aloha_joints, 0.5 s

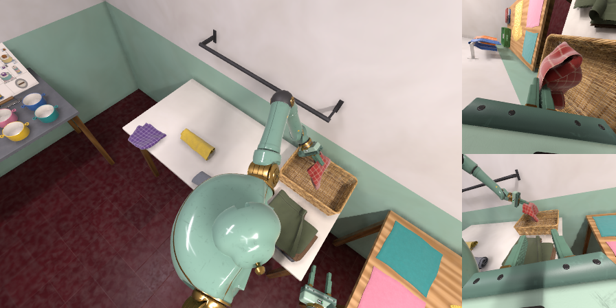R joints 61 40 -77 114 -70 27 -63, 384 48 344, 0 98 -21, 100 0 1, 48. L joints 31 114 -91 102 41 47 -74, 295 579 261, 84 -22 -50, -48 13 -87, 3. Torso joints 425. Base. Camera 45 -165 1288, -17 49 -86, 91 41 6
[0.535, 1.982, -1.581, 1.781, 0.723, 0.822, -1.299, 0.02, 1.059, 0.694, -1.345, 1.984, -1.214, 0.476, -1.095, 0.44, 0.425, 0.000, 0.000, 0.000]

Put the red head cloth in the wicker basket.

[0.485, 1.904, -1.435, 1.741, 0.715, 0.649, -1.168, 0.01, 1.059, 0.693, -1.344, 1.983, -1.214, 0.476, -1.096, 0.44, 0.425, 0.000, 0.000, 0.000]
